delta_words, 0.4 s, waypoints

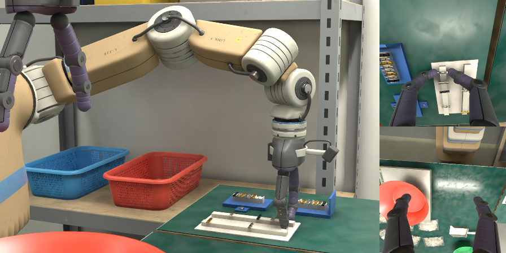R -150 80 612, 0 100 0, 36 0 93, 126, tips 0 -74 146, 0 74 147. L 173 336 1025, 0 100 0, -42 0 -91, 20, tips 0 18 146, 0 -18 146. Base. Camera 355, 0 16 99, 100 1 0

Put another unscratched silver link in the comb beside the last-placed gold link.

R right 0 tipaway 0 L left 5 up 20 away 10 tipaway 0 close 15t500495499i500507498 B500500500
